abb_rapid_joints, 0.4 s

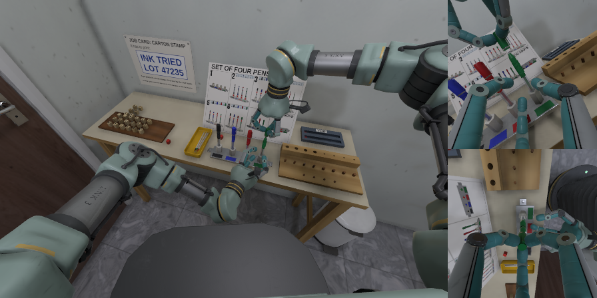R joints 104 31 -109 89 -106 95 76, 550 -180 172, 0 0 -100, -64 77 0, 10, tips 0 -13 131, 11 6 132, -12 7 132. L joints 69 3 -126 99 -10 -94 -120, 515 -148 84, 82 -57 0, -57 -82 0, 36, tips 0 26 147, 22 -13 147, -22 -13 146. Torso joints 362. Base. Camera 105 -5 594, 66 -3 -75, -5 -100 0
T_ROB_R: MoveAbsJ [104.2,31.4,-108.8,88.7,-106.5,94.9,75.5], vmax, fine, tool0;
T_ROB_R: g_MoveTo 9.6;
T_ROB_R: Set_thumb [0.0,-12.7,131.5];
T_ROB_R: Set_index [10.7,6.4,131.7];
T_ROB_R: Set_middle [-11.5,6.6,131.6];
T_ROB_L: MoveAbsJ [69.3,3.2,-126.3,98.9,-9.7,-93.9,-120.5], vmax, fine, tool0;
T_ROB_L: g_MoveTo 35.6;
T_ROB_L: Set_thumb [0.0,25.7,146.6];
T_ROB_L: Set_index [22.4,-12.8,146.8];
T_ROB_L: Set_middle [-22.4,-13.0,146.4];
Set_torso [362.1];
Set_base [0.0,0.0,0.0];

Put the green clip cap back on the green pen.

T_ROB_R: MoveAbsJ [102.5,31.5,-108.9,89.0,-107.2,93.5,76.6], vmax, fine, tool0;
T_ROB_R: g_MoveTo 0.0;
T_ROB_R: Set_thumb [0.0,-1.6,124.1];
T_ROB_R: Set_index [-4.8,-2.8,118.6];
T_ROB_R: Set_middle [4.2,-2.3,119.2];
T_ROB_L: MoveAbsJ [69.3,3.2,-126.3,99.0,-9.7,-93.9,-120.5], vmax, fine, tool0;
T_ROB_L: g_MoveTo 35.7;
T_ROB_L: Set_thumb [0.0,25.6,146.6];
T_ROB_L: Set_index [23.0,-13.2,146.7];
T_ROB_L: Set_middle [-22.1,-13.3,146.4];
Set_base [0.0,0.1,0.0];
